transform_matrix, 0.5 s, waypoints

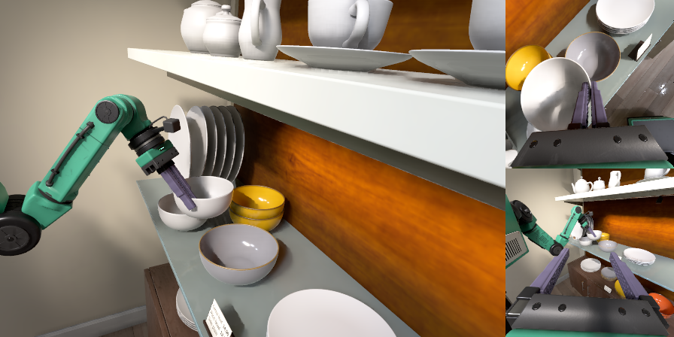R 388 -65 1173, 0 100 -7, 99 -1 -10, 80. L 429 488 1043, 61 7 -79, 0 -100 -8, 4. Camera 718 -58 1351, -26 90 -34, 95 30 7
right matrix: 0.104 0.995 0.000 0.388 0.071 -0.008 0.997 -0.065 0.992 -0.104 -0.071 1.173; gripper: 0.080
left matrix: 0.789 0.003 0.614 0.429 -0.050 -0.996 0.069 0.488 0.612 -0.085 -0.786 1.043; gripper: 0.004

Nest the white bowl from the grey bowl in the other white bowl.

right matrix: 0.103 0.995 0.001 0.387 0.070 -0.008 0.998 -0.065 0.992 -0.103 -0.071 1.173
left matrix: 0.786 0.137 0.603 0.356 0.063 -0.988 0.143 0.545 0.615 -0.075 -0.785 1.018; gripper: 0.000
